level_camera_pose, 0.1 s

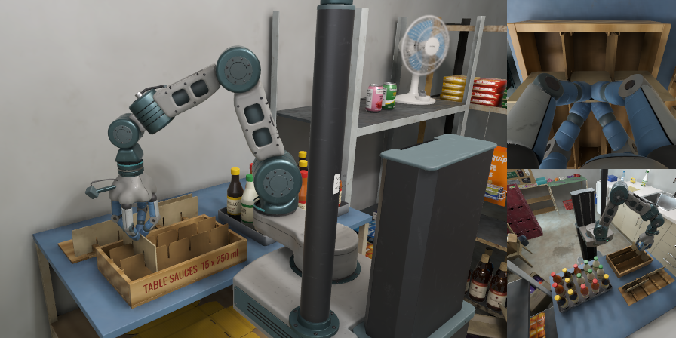R -283 485 931, 1 100 2, 9 -2 100, 2, tips 0 -11 155, 11 0 156, 0 11 156, -11 0 156. Base. Camera 613, 0 32 95, 100 -1 0
R429621483501600502509498600002t500500500i500500500m500500500r500500500 B500500500

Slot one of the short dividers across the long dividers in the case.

R429624482501600502509497600000t500524483i461501466m500460465r540501465
